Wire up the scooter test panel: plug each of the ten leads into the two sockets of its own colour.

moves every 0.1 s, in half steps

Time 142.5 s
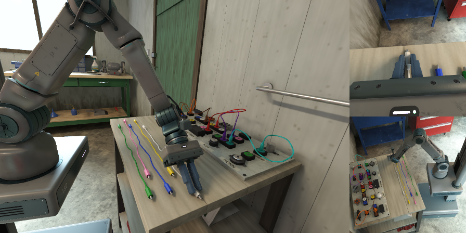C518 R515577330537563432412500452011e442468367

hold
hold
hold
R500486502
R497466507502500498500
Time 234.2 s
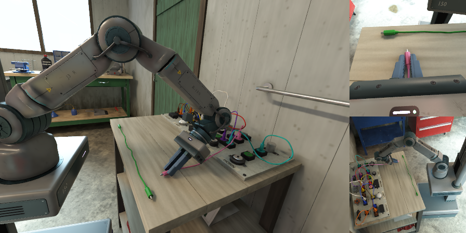C518 R495576347436565460448501585011e462487358

R514440511508498491500
R523426519513496484500
R528422534520496477500
R532430549524494472500
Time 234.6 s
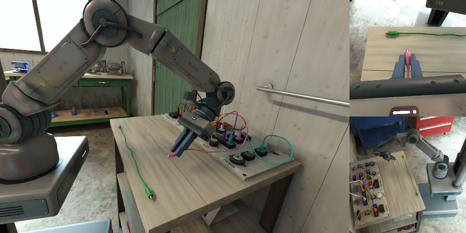C518 R500560352446577466445498584011e455479357

R533446565526494470500
R533460575526494470500
R531474583528494471500
R531480585528494471500
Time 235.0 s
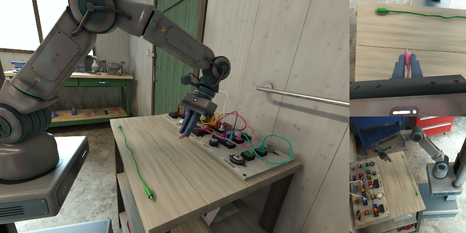C518 R506553366463590478441496581011e447471358

R531484587526496470500
R531486587526496468500
R531486587526494468500
R531484587528494469500
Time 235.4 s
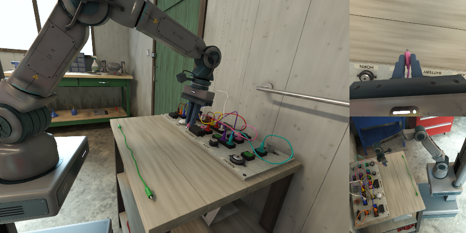C518 R513550384485599495437495578011e442467360

R531486587528494471500
R533484587526494470500
R533486587526494468500
R534488588526494468500e491494496
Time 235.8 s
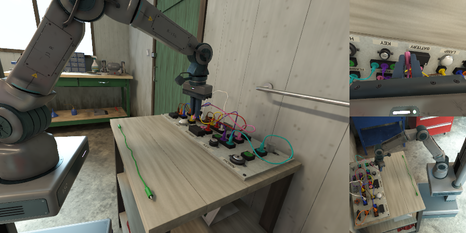C518 R521547404509598515432495573011e438465361

R537490584528494469500
R540492583528494471500
R542494581528496471500
R544500579526496468500
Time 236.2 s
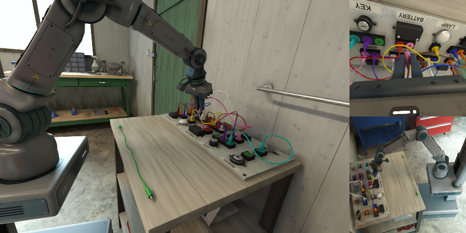C518 R528545419526591532429496570011e439465360

R544522569526494468500
R538548558524494472500
R528568536518496479500
R515578519512498488500
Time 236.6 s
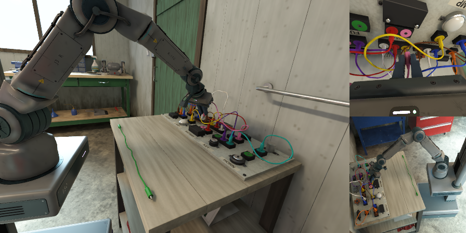C518 R536556432542578547425499566011e445470360

R507568507
R506548503502500498500
R502522502
R500508500
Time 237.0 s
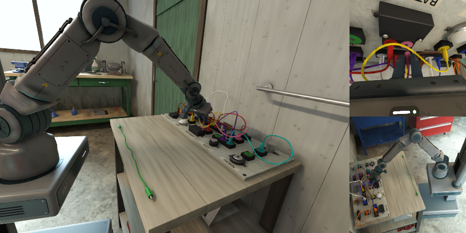C518 R537564433543576549425499566011e451475359

hold
hold
R500506498500500498500
R500510498
R500514498500498498500
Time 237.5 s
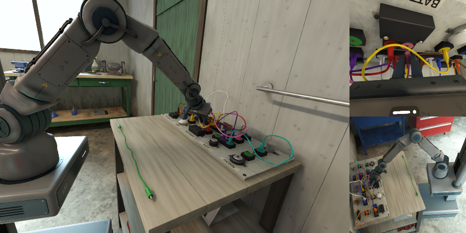C518 R537565433543575549425500566011e451475359

R500514500
R500514500
R500516500
R500522500
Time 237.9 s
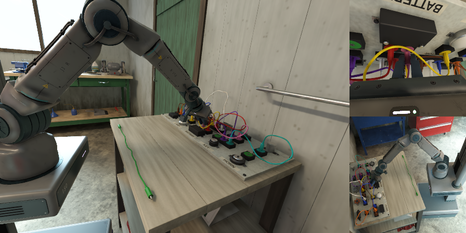C518 R537567433544575550425500566011e452476358

R502528500
R502530500
R502530500
R502532500
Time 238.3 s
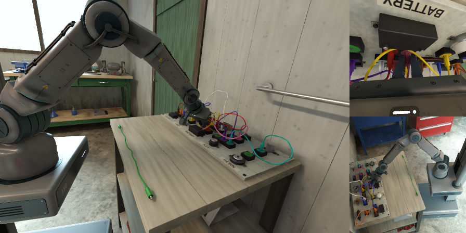C518 R537569433544574551425500566011e454477358

R502530500
R502520500
R502510500
R500502500
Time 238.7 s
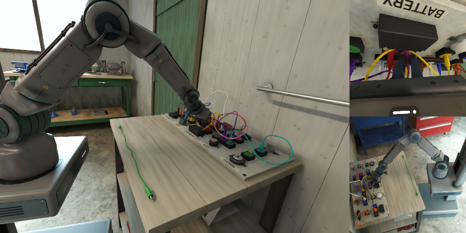C518 R537569433544574551425500566011e453477358

R500496500
R500494500
hold
hold
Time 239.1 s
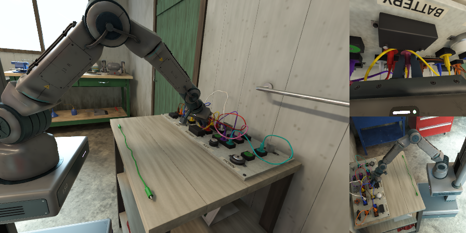C518 R537569433543576549425500566011e453477359

R500494500500500498510
R500494500500500498507
hold
hold
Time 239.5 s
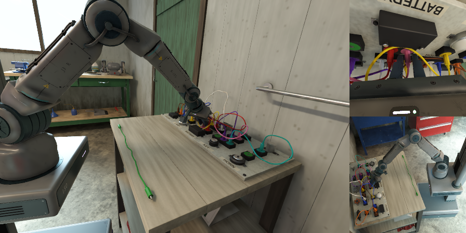C518 R537568433544575549425501566018e453476359

R495494493
R488482486
R480466476
R473452471
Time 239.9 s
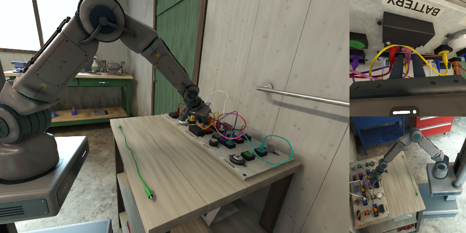C518 R535565431544575550425501566018e450474356

R470446464496498501500
R469448460487494502500
R466456455479488502500
R465468449471484503500
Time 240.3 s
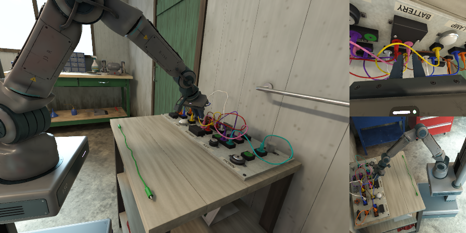C518 R528554422541579545422505562018e439466353

R464480440467482504500
R465492437465480504500
R465500435465480504500
R468506433465482504500
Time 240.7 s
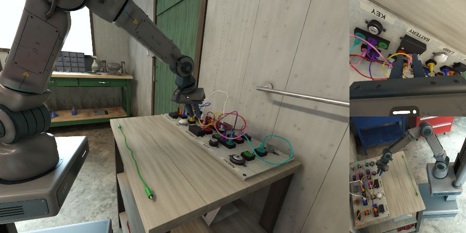C518 R521551409534589530414516549018e431461353

R467508435465482504500
R467508435465480504500
R467506435464480506500
R467506435464482506500
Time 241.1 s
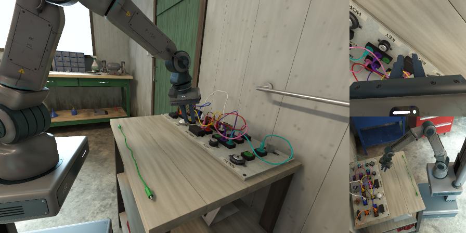C518 R515553398529595514409523533018e426458355

R467508435465482504500
R466508433465480502500
R466506433465480504500
R467506435465482504500
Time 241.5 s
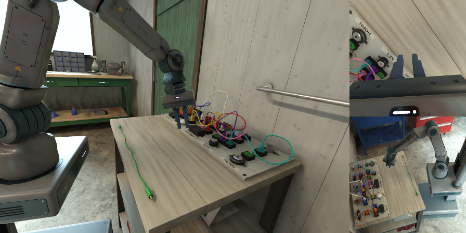C518 R508554384526596493405527514018e421456356

R467508437465482504500
R467506435465482504500
R466506433465480504500
R467506435465480504500
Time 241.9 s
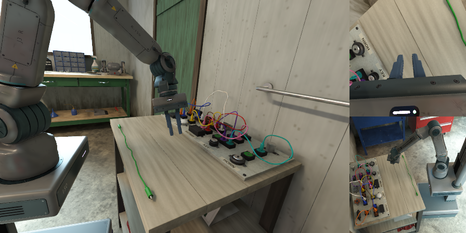C518 R500555369526592471403524492018e416454358

R465508435465482504500
R467508435465482504500
R467508435467482504500
R467512437467480504500
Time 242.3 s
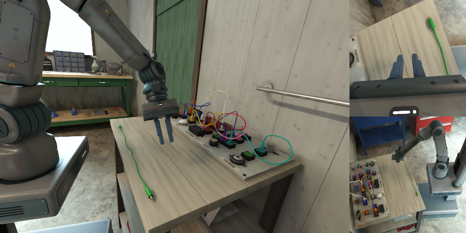C518 R494557357528585454405518476018e412453358

R467516435465480504500
R467520437465482504500
R469524437465482502500
R471526440467484502500
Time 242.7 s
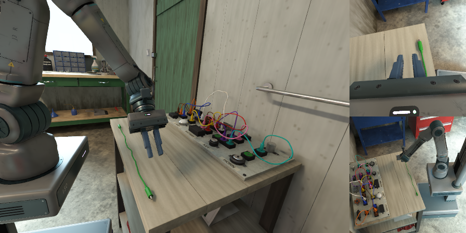C518 R486561342534570438410506458018e412453359

R473526448475486502500
R479522459486492501500
R486514475
R494506489
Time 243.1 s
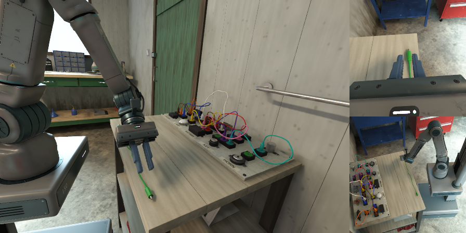C518 R481566334538563432413500451018e415454358

hold
hold
hold
R506512491
R512528482
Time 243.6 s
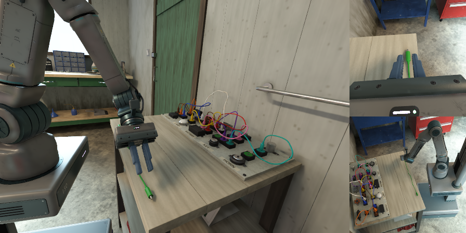C518 R481566334538563432413500451018e416454358

R517540477500500502500e552520483
R514542478e554522482
R509538483
R506530491
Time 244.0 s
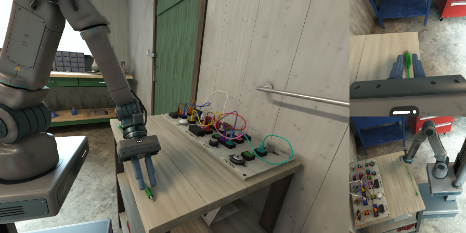C518 R484575329537563432413499451018e427458355

R503516496
hold
hold
R500502500500500500482
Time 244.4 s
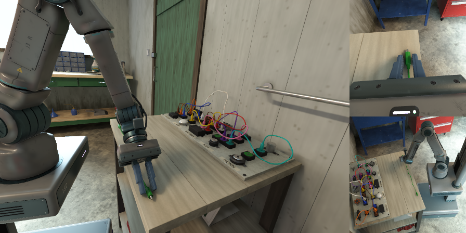C518 R484577328537563432413499451018e429459354

hold
hold
hold
hold
hold
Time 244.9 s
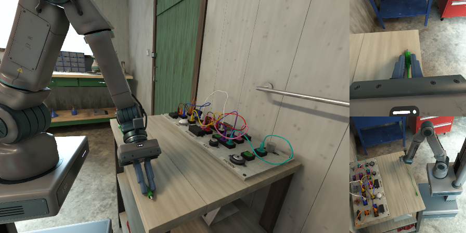C518 R485577328538563432413500451011e429459354

R498484502
R497466506502500500500
R494444513509506498500
R492434519517512497500
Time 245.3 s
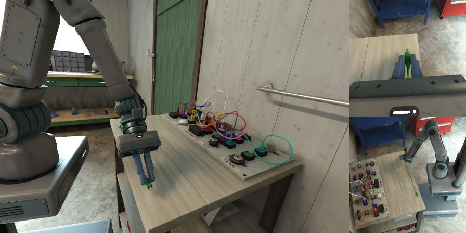C518 R484569330536565433411502454011e421456355

R501432527525516497500
R515436531531518496500
R534448535533520496500
R548460537533520496500
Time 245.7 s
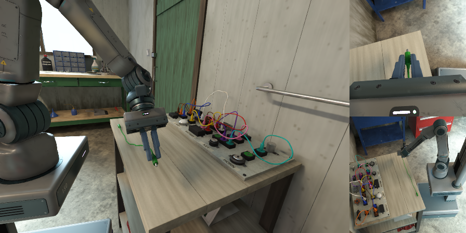C518 R487557336531576443407512465011e407451357

R560476536534520494500
R565484532534520494500
R567490531534520494500
R567490531531520496500
